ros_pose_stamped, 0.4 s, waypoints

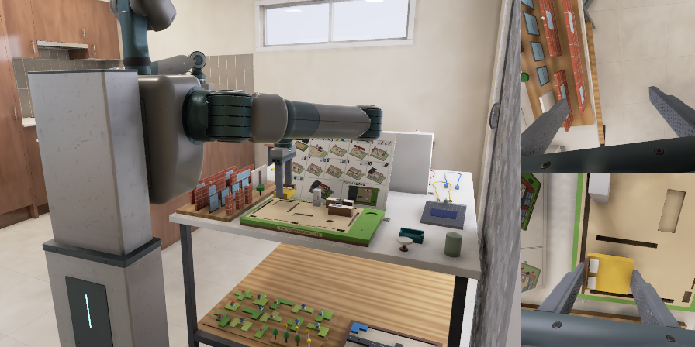R 575 -186 61, 0 -1 -100, -100 7 0, 69. L 693 235 283, 0 0 -100, 0 100 0, 128. Base. Camera -719 -656 478, 89 39 -25, 39 -92 -2
right_pose: {position: {x: 0.5748, y: -0.1863, z: 0.0612}, orientation: {x: 0.683, y: -0.731, z: 0.002, w: 0.004}}
right_gripper: {position: 0.0691}
left_pose: {position: {x: 0.6931, y: 0.2355, z: 0.2825}, orientation: {x: 0.000, y: -1.000, z: 0.000, w: 0.001}}
left_gripper: {position: 0.1280}
base: {forward: 0.0000, left: 0.0000, turn_left: 0.000}

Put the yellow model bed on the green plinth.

right_pose: {position: {x: 0.5761, y: -0.1789, z: 0.0403}, orientation: {x: 0.683, y: -0.731, z: 0.002, w: 0.000}}
right_gripper: {position: 0.0593}
left_pose: {position: {x: 0.6926, y: 0.2347, z: 0.2829}, orientation: {x: 0.000, y: -1.000, z: 0.000, w: 0.001}}
